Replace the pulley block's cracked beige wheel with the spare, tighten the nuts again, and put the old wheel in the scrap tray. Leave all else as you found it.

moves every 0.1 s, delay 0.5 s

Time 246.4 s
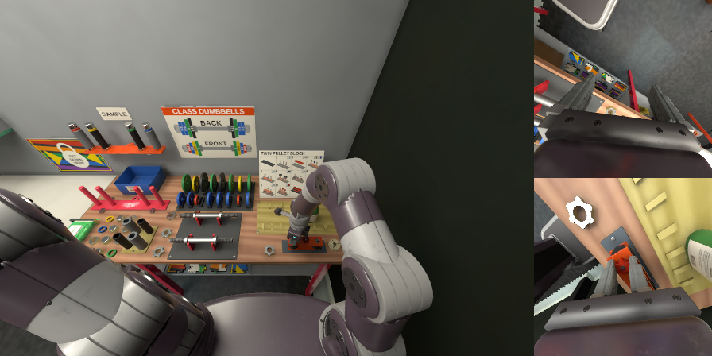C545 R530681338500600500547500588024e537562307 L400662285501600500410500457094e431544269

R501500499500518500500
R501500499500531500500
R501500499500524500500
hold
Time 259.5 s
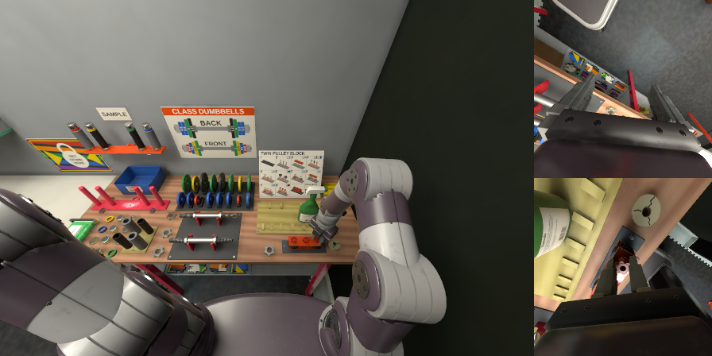C545 R555680337500600500565500424024e552561307 L400662285500600500410500457094e431544269

R501500500500551500500
R500500500500550500500
R500500499500550500500
R501500499500550501500
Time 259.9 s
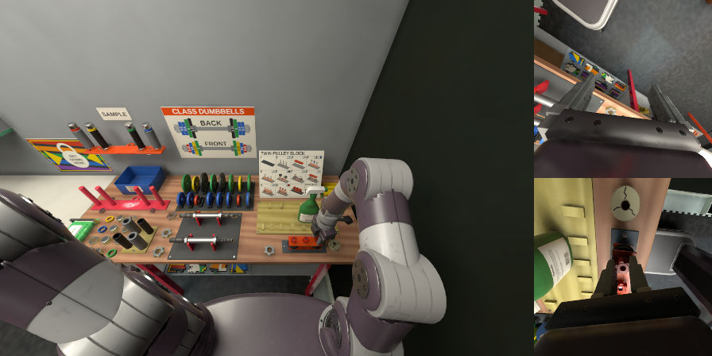C545 R555680337500600500519500402024e552561307 L400662285500600500410500457094e431544269

R501500500500551501500
R500500500500550500500
R500500499500551500500
R500500499500550501500
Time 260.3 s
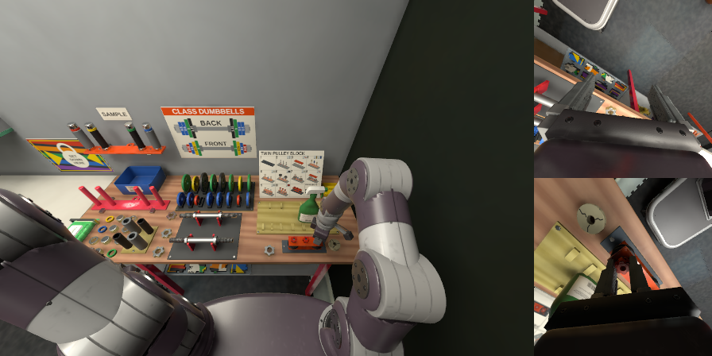C545 R555680337500600500444500417024e552561307 L400662285501600500410500457094e431544269

R501500500500551501500
R500500500500550500500
R500500499500551500500
R500500499501551501500
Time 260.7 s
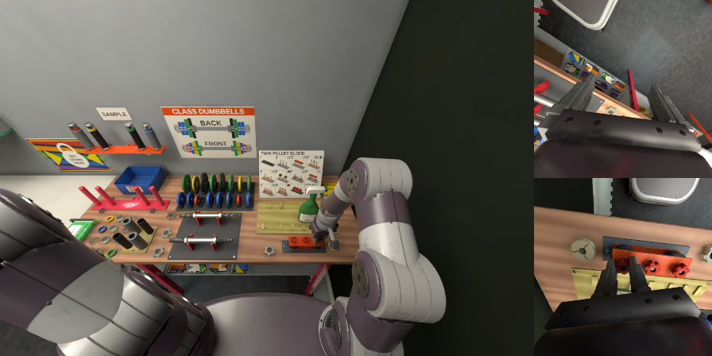C545 R555680337500600500402500480024e552561307 L400662285500600500410500457094e431544269

R501500500501550501500
R500500500500551500500
R500500500500550500500
R500500500501551500500
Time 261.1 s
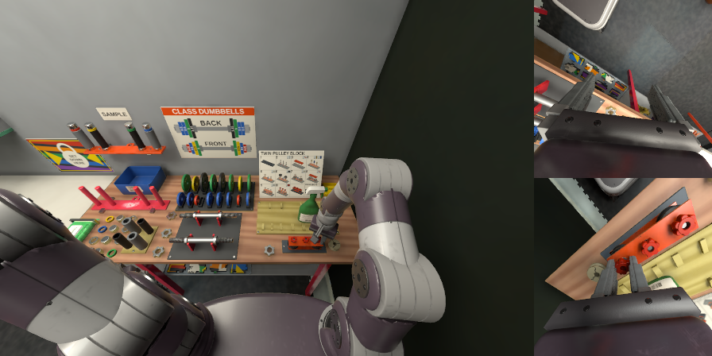C545 R555680337500600499416501554024e552561307 L400662285500600500410500457094e431544269

R501500500501551501500
R501500500501550501500
R500500500500550500500
R500500500500550500500
